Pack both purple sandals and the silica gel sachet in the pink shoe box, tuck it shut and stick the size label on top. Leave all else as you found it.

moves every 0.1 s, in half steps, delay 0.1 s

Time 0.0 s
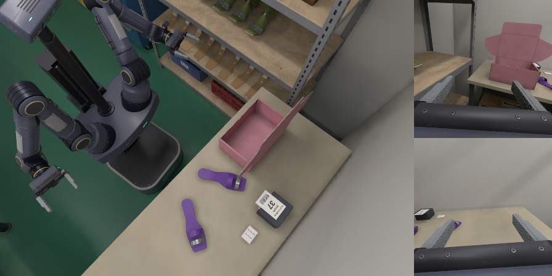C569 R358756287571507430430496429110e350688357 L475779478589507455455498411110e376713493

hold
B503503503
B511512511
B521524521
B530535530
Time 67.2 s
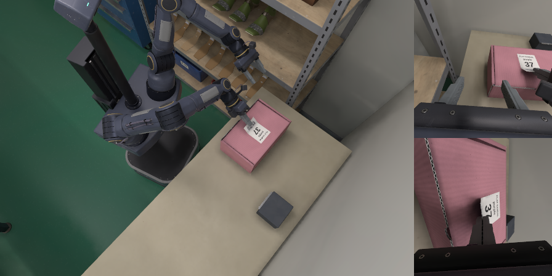C569 R542796381559564450548423459008e460724358 L554776432560559446434499425070e458692469

hold
R498498499
hold
hold
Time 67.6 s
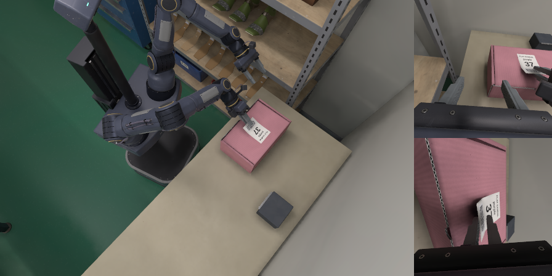C569 R542796381559564450548423458013e460724358 L554776432560559446434499425070e458692469

hold
hold
R489496507
R480494515
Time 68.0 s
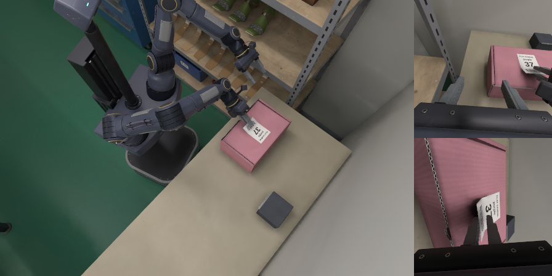C569 R541796381559564450548423458013e460724359 L554776432560559446434499425070e458692469

R476490516502500501500
R483488511
R505484494503500503500
R530484473502502504500
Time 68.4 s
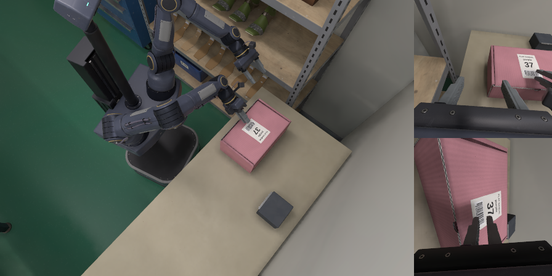C569 R541794382558565451549424457013e458723359 L554776432560559446434499425070e458692469

R547490456502502504500
R556498448
R560500444
R558506447
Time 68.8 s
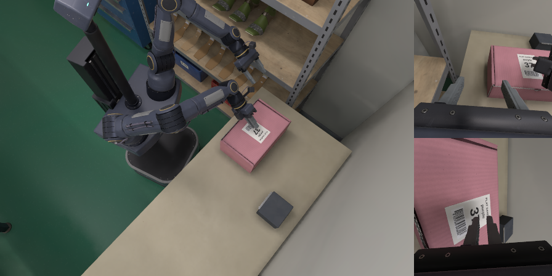C569 R552793373556567451550426456013e461727355 L554776432560559446434499425070e458692469

R543512461
R527520473
R510520488
R501520496
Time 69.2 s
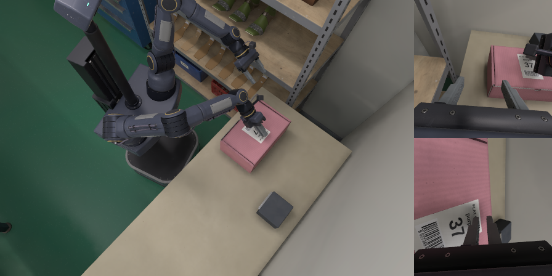C569 R559798367556566451550425456013e464732354 L554776432560559446434499425070e458692469

R497512500
hold
R498498499
R494486501
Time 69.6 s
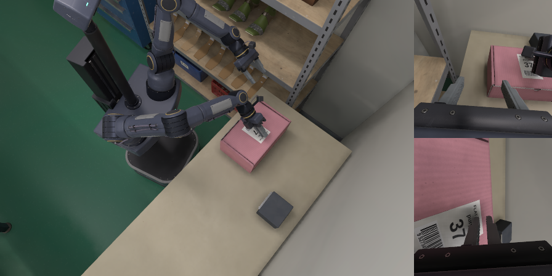C569 R559798367557566451550425457013e464732354 L554776432560559446434499425070e458692469

R481478513
R467480524
R463496529
R468512523
